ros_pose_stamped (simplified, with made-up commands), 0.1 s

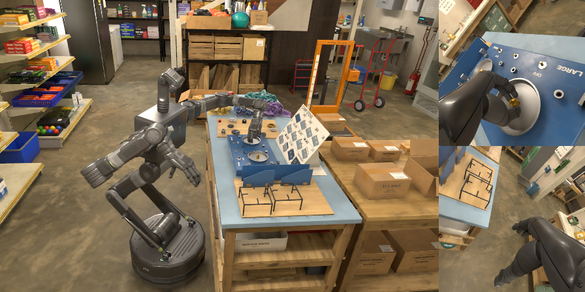R 391 -401 242, 0 0 -100, 99 17 0, 96, tips 15 -12 123, 21 106 124, 4 106 125, -13 107 122, -28 104 102. L 424 362 70, 0 1 -100, -7 100 1, 17, tips 16 -32 123, 24 -64 125, 6 -64 125, -9 -40 58, -22 -40 53. Base. Camera 919 -1264 962, -35 80 -49, 91 42 3
right_pose: {position: {x: 0.3913, y: -0.4012, z: 0.2424}, orientation: {x: -0.645, y: -0.764, z: -0.001, w: 0.000}}
right_gripper: {position: 0.0960}
right_thumb: {thumb_x: 0.0150, thumb_y: -0.0120, thumb_z: 0.1231}
right_index: {index_x: 0.0211, index_y: 0.1056, index_z: 0.1242}
right_middle: {middle_x: 0.0040, middle_y: 0.1063, middle_z: 0.1253}
right_ring: {ring_x: -0.0125, ring_y: 0.1067, ring_z: 0.1216}
right_little: {little_x: -0.0281, little_y: 0.1044, little_z: 0.1022}
left_pose: {position: {x: 0.4241, y: 0.3621, z: 0.0700}, orientation: {x: 0.038, y: -0.999, z: -0.003, w: 0.002}}
left_gripper: {position: 0.0172}
left_thumb: {thumb_x: 0.0160, thumb_y: -0.0318, thumb_z: 0.1235}
left_index: {index_x: 0.0235, index_y: -0.0639, index_z: 0.1251}
left_middle: {middle_x: 0.0056, middle_y: -0.0641, middle_z: 0.1248}
left_ring: {ring_x: -0.0090, ring_y: -0.0401, ring_z: 0.0578}
left_little: {little_x: -0.0217, little_y: -0.0400, little_z: 0.0527}
base: {forward: 0.0000, left: 0.0000, turn_left: 0.000}

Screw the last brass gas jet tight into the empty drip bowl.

right_pose: {position: {x: 0.3910, y: -0.4012, z: 0.2426}, orientation: {x: -0.645, y: -0.764, z: -0.001, w: 0.000}}
left_pose: {position: {x: 0.4232, y: 0.3624, z: 0.0693}, orientation: {x: 0.287, y: -0.958, z: -0.002, w: -0.001}}
left_gripper: {position: 0.0181}
left_thumb: {thumb_x: 0.0158, thumb_y: -0.0312, thumb_z: 0.1231}
left_index: {index_x: 0.0235, index_y: -0.0645, index_z: 0.1251}
left_middle: {middle_x: 0.0055, middle_y: -0.0640, middle_z: 0.1248}
left_ring: {ring_x: -0.0090, ring_y: -0.0401, ring_z: 0.0588}
left_little: {little_x: -0.0207, little_y: -0.0400, little_z: 0.0537}
base: {forward: 0.0000, left: -0.0001, turn_left: 0.000}
